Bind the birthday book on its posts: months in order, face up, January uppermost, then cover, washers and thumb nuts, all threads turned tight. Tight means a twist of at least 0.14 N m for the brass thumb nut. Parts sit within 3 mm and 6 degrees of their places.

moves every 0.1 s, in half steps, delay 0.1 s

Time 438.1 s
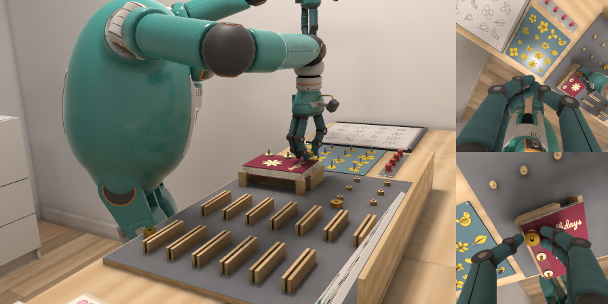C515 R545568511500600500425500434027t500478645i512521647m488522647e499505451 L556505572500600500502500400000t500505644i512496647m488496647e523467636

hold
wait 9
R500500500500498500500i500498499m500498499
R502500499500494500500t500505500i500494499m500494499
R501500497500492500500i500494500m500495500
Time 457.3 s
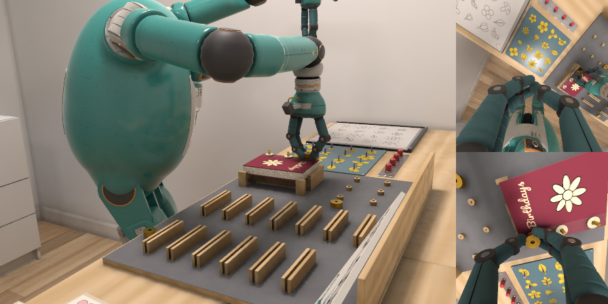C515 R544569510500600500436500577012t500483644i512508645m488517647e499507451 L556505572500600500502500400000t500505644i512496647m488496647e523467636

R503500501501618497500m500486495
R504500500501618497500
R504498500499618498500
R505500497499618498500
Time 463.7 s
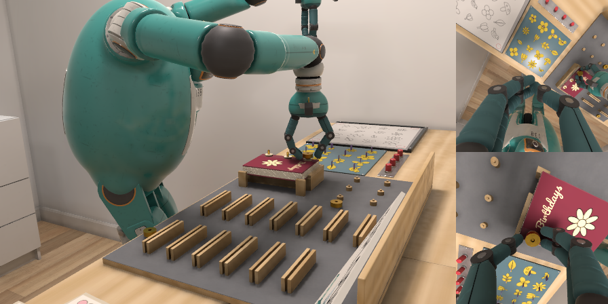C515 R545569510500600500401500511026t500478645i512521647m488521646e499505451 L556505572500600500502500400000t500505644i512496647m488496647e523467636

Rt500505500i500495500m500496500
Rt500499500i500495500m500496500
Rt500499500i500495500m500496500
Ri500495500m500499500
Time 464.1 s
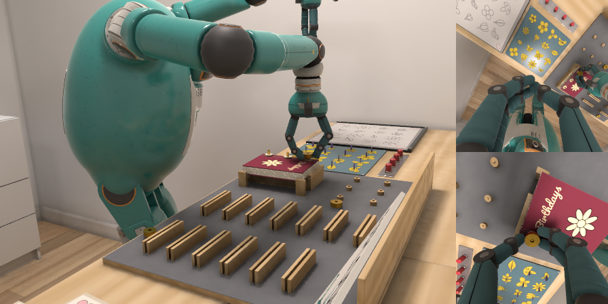C515 R545569510500600500401500511020t500479646i512516647m488517647e499505451 L556505572500600500502500400000t500505644i512496647m488496647e523467636

Ri500495500m500501500
Ri500495500
Ri500494500
Rt500505499i500496499m500496499
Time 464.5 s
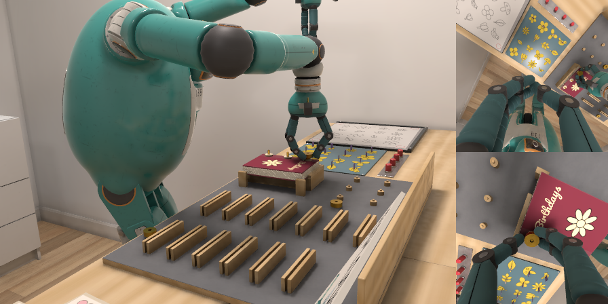C515 R544569510500600500401500511019t500479646i512511647m488517647e499505451 L556505572500600500502500400000t500505644i512496647m488496647e523467636

Rt500512496i500492496m500490497
Rt500513495i500491495m500490496
R501500502500508500500t500515494i500489494m500489496
R501500502500544500500t500517493i500488494m500487495
R500500500500584500500t500518492i500488494m500486494
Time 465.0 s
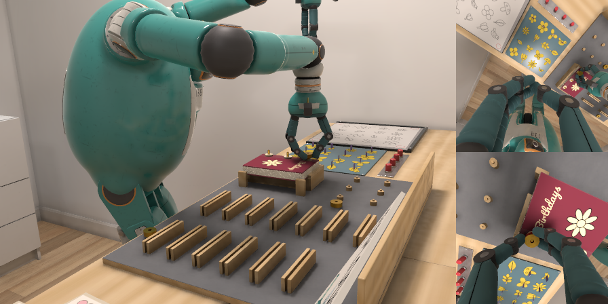C515 R545569510500600500401500513014t500481645i512509646m488515646e499506451 L556505572500600500502500400000t500505644i512496647m488496647e523467636

R500500500499602498500i500489495
R500498500499606498500i500488495m500484494
R501498502499604498500t500518492m500480492
R501500502499606498500t500520490i500489495m500478491
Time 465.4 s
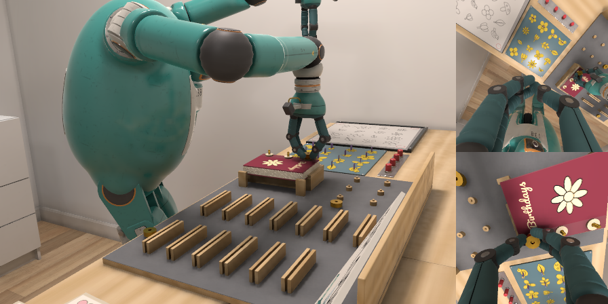C515 R544569510500600500433500574010t500484644i512505644m488517646e498507451 L556505572500600500502500400000t500505644i512496647m488496647e523467636

R503500501499606498500t500523488i500488494m500476489e500502500
R504498500499606498500t500522489i500489495
R504498500499606498500t500522489m500475489
R505500497499606498500
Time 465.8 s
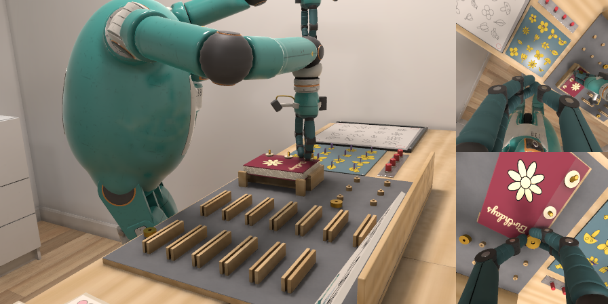C515 R544569511500600500507500600008t500485644i512504644m488517646e498509451 L556505572500600500502500400000t500505644i512496647m488496647e523467636

R505500496499606498500
R506500495499608498500
R504502494497606499500
R504502494497600499500
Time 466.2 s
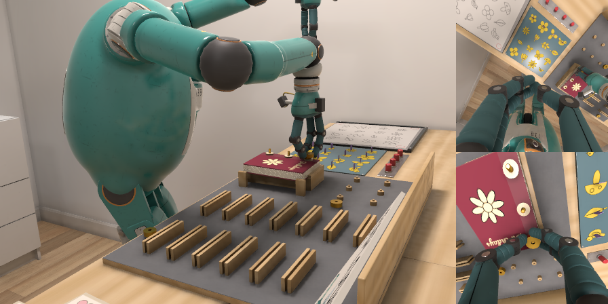C515 R544569511500600501576500565008t500485644i512503644m488517646e498511452 L556505572500600500502500400000t500505644i512496647m488496647e523467636

R503504492498562501500i500490495m500474488
R502502490498522501500
R500502491
Ri500491496
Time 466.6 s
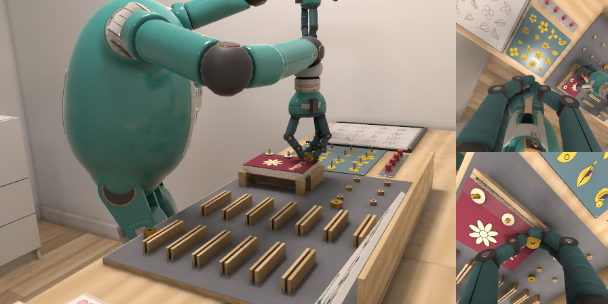C515 R544569512500600500597500523008t500485644i512503644m488517646e498513452 L556505572500600500502500400000t500505644i512496647m488496647e523467636

hold
hold
hold
hold
Rm500473487
hold
hold
hold
Ri500492497
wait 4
Rt500513495i500496498m500484494
Rt500501500i500499500m500498500
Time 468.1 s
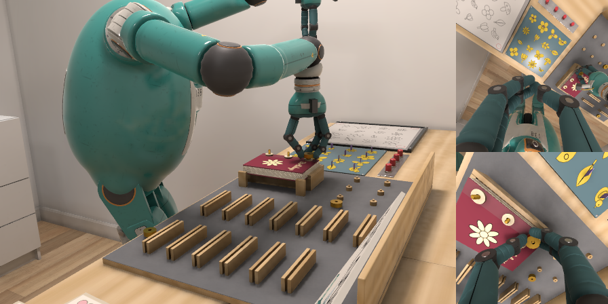C515 R544569512500600500597500522008t500485644i512504645m488517646e498513452 L556505572500600500502500400000t500505644i512496647m488496647e523467636

Rt500499500i500501500m500501500
Rt500498500i500503500m500503500
Rt500497500i500504500m500503500
Rt500495500i500509501m500504500
Rt500494500i500517501
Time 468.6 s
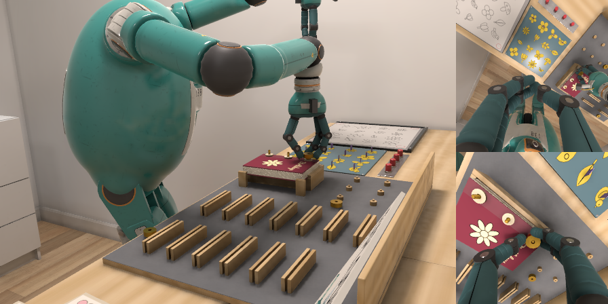C515 R544569512500600500597500522014t500482644i512506645m488520647e498513452 L556505572500600500502500400000t500505644i512496647m488496647e523467636

Rt500497501i500519502m500501500
R502502495500500500500t500500501i500516501
Rt500501501i500507501
R499500498500496500500i500499500
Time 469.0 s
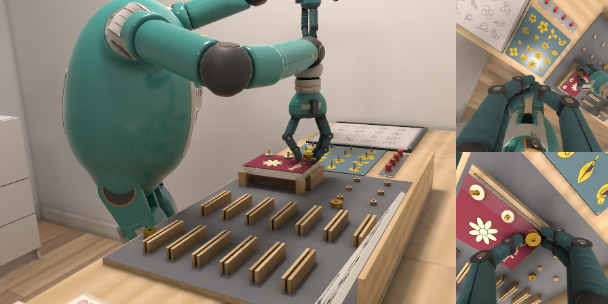C515 R545569510500600500598500522029t500477645i512524646m488522647e498513452 L556505572500600500502500400000t500505644i512496647m488496647e523467636

R499498494500492500500i500495500
R500498491500490500500
hold
hold
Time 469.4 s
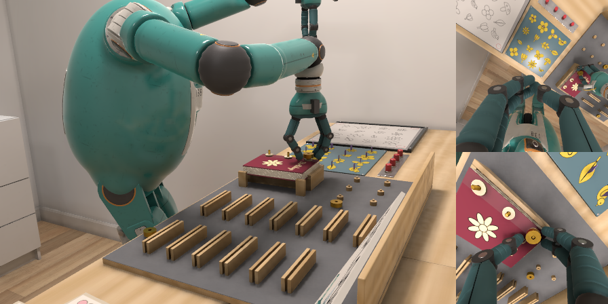C515 R545569509500600500596500527027t500478646i512522647m488522647e497513451 L556505572500600500502500400000t500505644i512496647m488496647e523467636

hold
hold
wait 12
R500500504
R502500508t500505500i500496500m500495500
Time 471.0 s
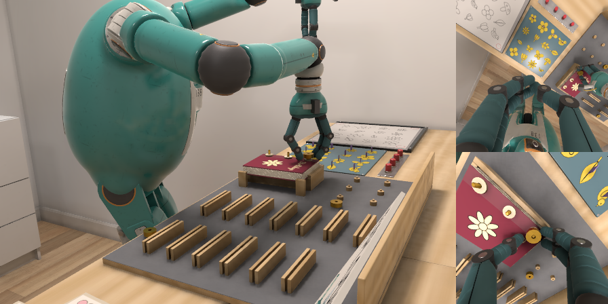C515 R545569509500600500596500527027t500478646i512521646m488522647e497513451 L556505572500600500502500400000t500505644i512496647m488496647e523467636

R502500508i500495500
Rt500505500i500495500m500494500
Rt500500499i500495500m500494500
Ri500495500m500494500
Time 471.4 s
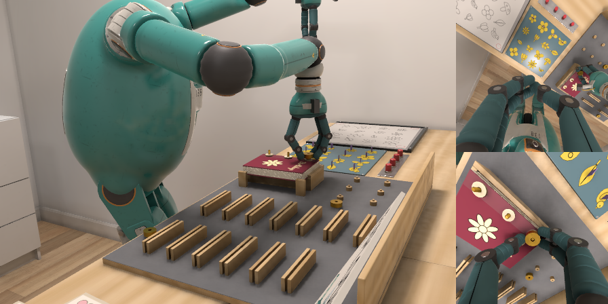C515 R545569510500600500596500527019t500481646i512517647m488517647e498513452 L556505572500600500502500400000t500505644i512496647m488496647e523467636

Rt500506498i500497499m500496499
Rt500518494i500491496m500490496
Rt500527488i500484493m500483492
R500498500500504500500t500529486i500481491m500480490
R502500499500524500500i500480491m500479490
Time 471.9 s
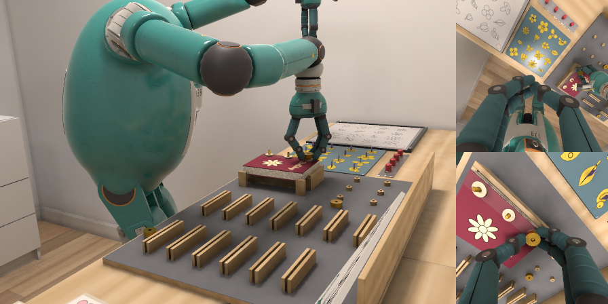C515 R545569510500600500596500527015t500483645i512515646m488515647e498513452 L556505572500600500502500400000t500505644i512496647m488496647e523467636

R502502499500540500500
R502502499500530500500
hold
hold
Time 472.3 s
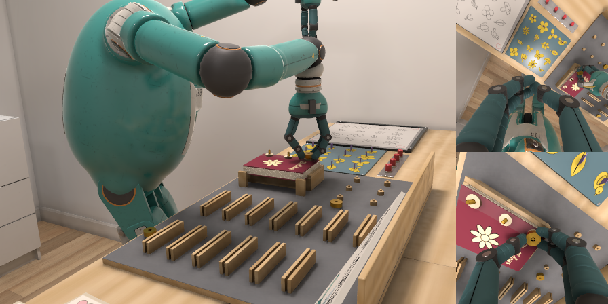C515 R545569511500600500600500507013t500484645i512515646m488514646e498514452 L556505572500600500502500400000t500505644i512496647m488496647e523467636

hold
hold
hold
hold
R502500499
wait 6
R502500499499528498500
R502500499499550498500e500498500
R502500499500536500500
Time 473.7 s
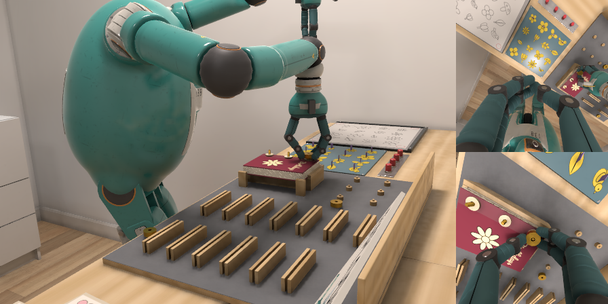C515 R545569511500600500600500493013t500484645i512515646m488514646e498514452 L556505572500600500502500400000t500505644i512496647m488496647e523467636

hold
hold
hold
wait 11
R502500499500526500500
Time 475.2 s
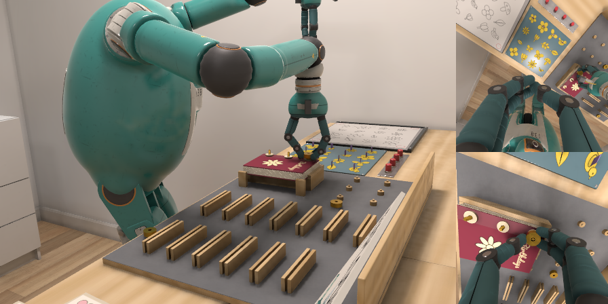C515 R545569511500600500598500483013t500484645i512515646m488514646e498514452 L556505572500600500502500400000t500505644i512496647m488496647e523467636

R504500498499552498500
R504500498499562498500
R504500498500558500500
R503500496500536500500
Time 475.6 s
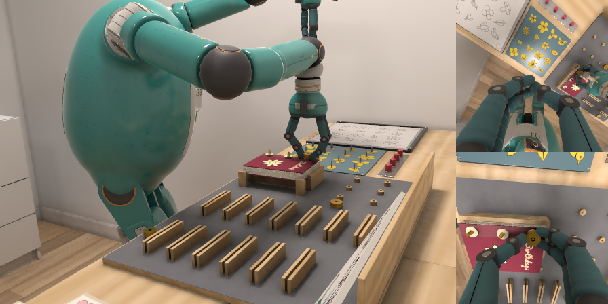C515 R545569511500600500589500454013t500484645i512514646m488514646e498515453 L556505572500600500502500400000t500505644i512496647m488496647e523467636

hold
hold
hold
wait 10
R503500496497530499500
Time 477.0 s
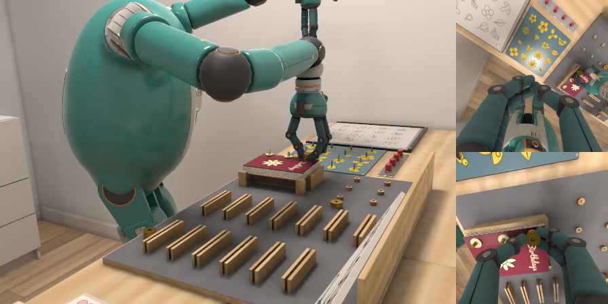C515 R545569511500600501580500440013t500484645i512514646m488514646e498516453 L556505572500600500502500400000t500505644i512496647m488496647e523467636

R503500496497558499500
R503500496500568500500
R503500496500566500500
R503500496499542498500
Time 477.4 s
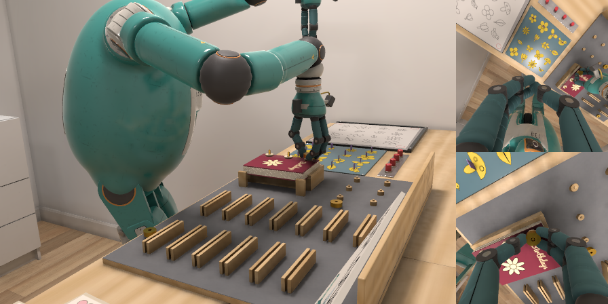C515 R545569511500600500556500417013t500484645i512514646m488514646e498517453 L556505572500600500502500400000t500505644i512496647m488496647e523467636

hold
hold
hold
Rt500525487i500480491
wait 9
R502500495500532500500
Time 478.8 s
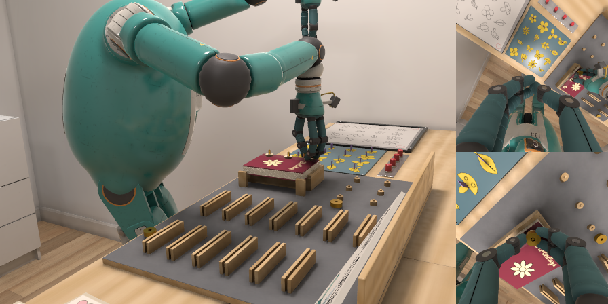C515 R545569511500600500540500408013t500484645i512514646m488514646e497518453 L556505572500600500502500400000t500505644i512496647m488496647e523467636

R502500495500564500500
R502500495498574501500e501504502
R503500496498570501500
R503500496497546499500
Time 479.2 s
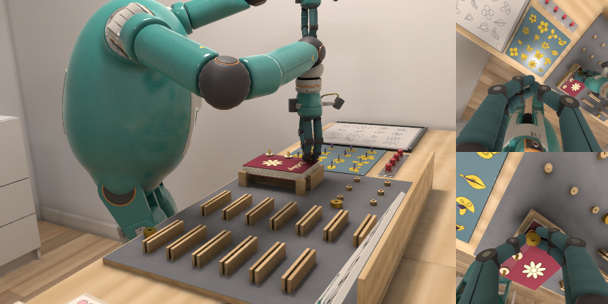C515 R545569511500600501505501400013t500484645i512514646m488514646e497519454 L556505572500600500502500400000t500505644i512496647m488496647e523467636

hold
Rt500526487i500485493m500477489
hold
hold
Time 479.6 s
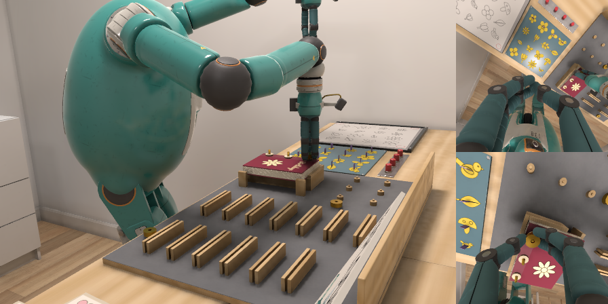C515 R546569511500600500484500401012t500484645i512510645m488515647e497520454 L556505572500600500502500400000t500505644i512496647m488496647e523467636

Ri500488494
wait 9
Rt500520491i500491496m500482492
Rt500507498i500497499m500493498
Rt500499500i500501500m500501500
Rt500498500i500502500m500502500
Rt500497500i500503500m500503500
Rt500497500i500504500m500504500
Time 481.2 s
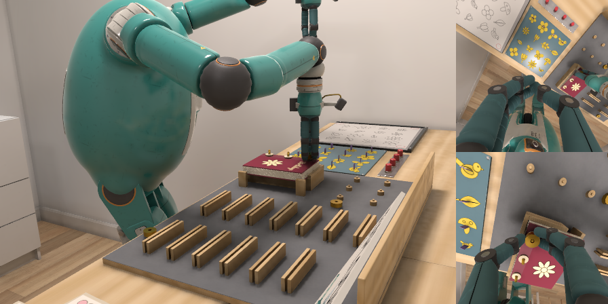C515 R546569510500600500484500401016t500481646i512511645m488517647e497520454 L556505572500600500502500400000t500505644i512496647m488496647e523467636

Rt500495500i500510501m500505500
Rt500495499i500511501
Rt500498500i500507501
hold
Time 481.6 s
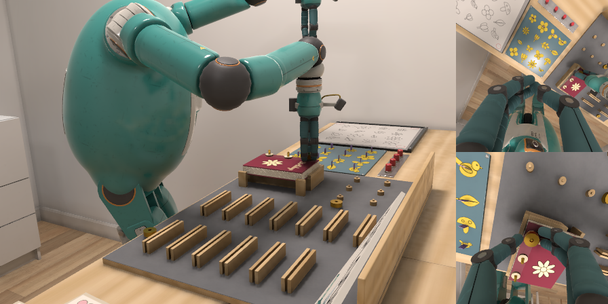C515 R545569510500600500484500401028t500476646i512520646m488522647e497520454 L556505572500600500502500400000t500505644i512496647m488496647e523467636

R500498500t500499500m500499499
R500486500500496500500t500503499i500498500m500496499
R500470500500486500500t500501500i500501500m500499500
R502460495500462500500t500504499i500498499m500498499
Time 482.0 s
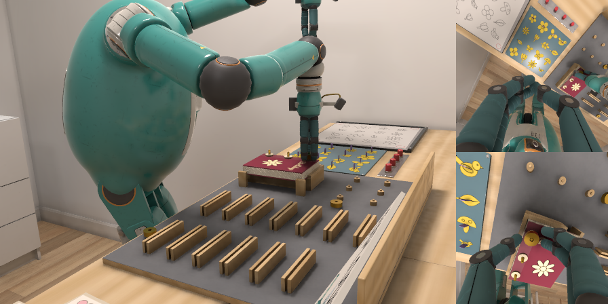C515 R545568510500600500486500401029t500476645i512523646m488521646e498519454 L556505572500600500502500400000t500505644i512496647m488496647e523467636

R502460486501436502500t500507498i500496499m500496499
R505472469501420502500t500500501i500499500m500501500
R508488452501414502500t500498501i500501501
R508496443501410502500m500503501
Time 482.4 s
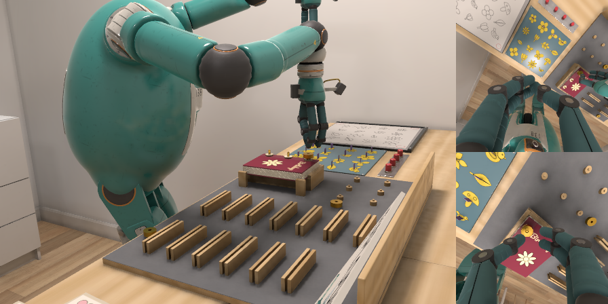C515 R546560507500600500529500404022t500481644i512520646m488518646e497513452 L556505572500600500502500400000t500505644i512496647m488496647e523467636

R507500441500410500500
R508500443500408500500
R509500445501408502500
R509500445501408502500
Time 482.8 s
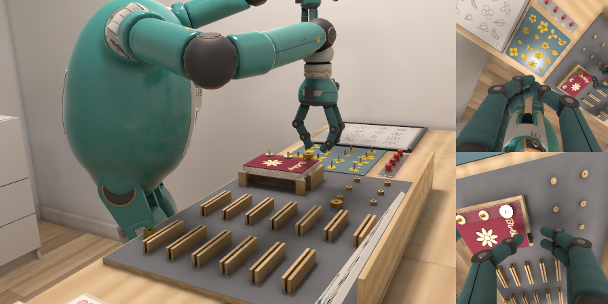C515 R548559494500600500583500444027t500478645i512522647m488521646e491508446 L556505572500600500502500400000t500505644i512496647m488496647e523467636

R508500447500410500500
R509500449500410500500
R508500452500408500500
R508500452500408500500
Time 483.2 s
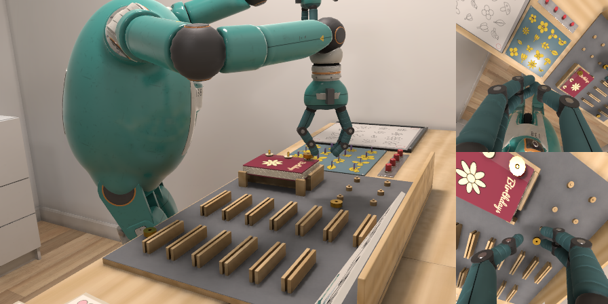C515 R550560481500600500598500518027t500477645i512522647m488521646e485504442 L556505572500600500502500400000t500505644i512496647m488496647e523467636

R506500453501410502500
R506500453501410502500
R506506457500416500500
R504522467500436500500
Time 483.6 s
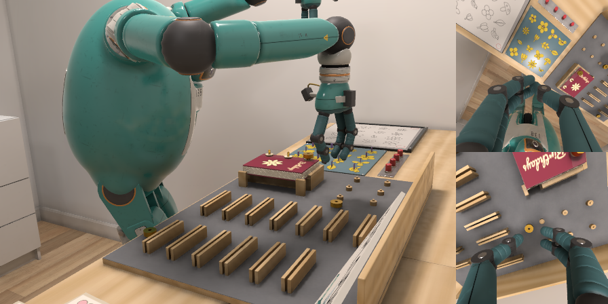C515 R551560472500600501571500570027t500477645i512522647m488521646e483502441 L556505572500600500502500400000t500505644i512496647m488496647e523467636

R504536480500460500500
R503540492500480500500
R501536497
R500522500
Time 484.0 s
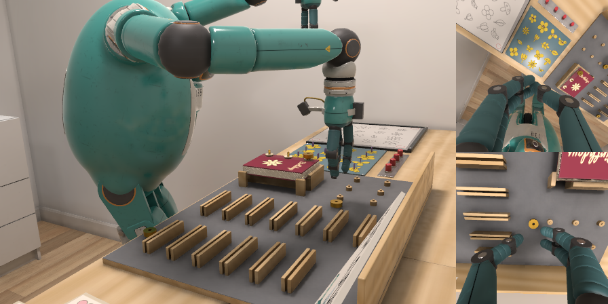C515 R552566467500600501544500590027t500477645i512522647m488521646e482504440 L556505572500600500502500400000t500505644i512496647m488496647e523467636

hold
hold
hold
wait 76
R500510500
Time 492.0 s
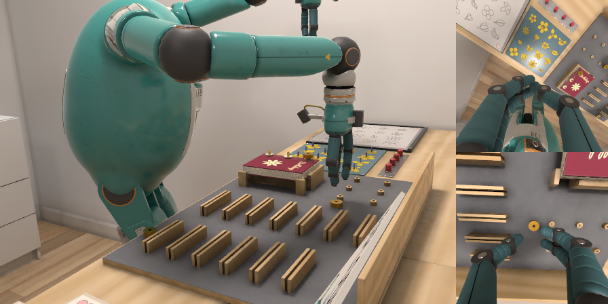C515 R552569467500600500543500590027t500477645i512522647m488521646e482505441 L556505572500600500502500400000t500505644i512496647m488496647e523467636

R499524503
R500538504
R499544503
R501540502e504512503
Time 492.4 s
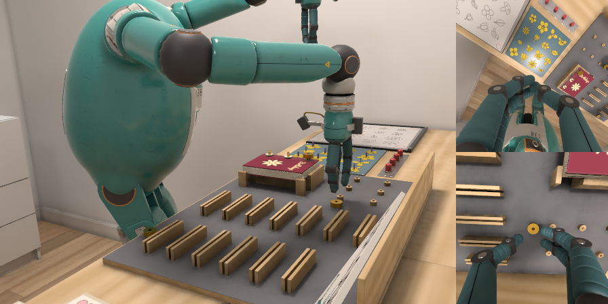C515 R552574467500600500543500590027t500477645i512522647m488521646e483508441 L556505572500600500502500400000t500505644i512496647m488496647e523467636

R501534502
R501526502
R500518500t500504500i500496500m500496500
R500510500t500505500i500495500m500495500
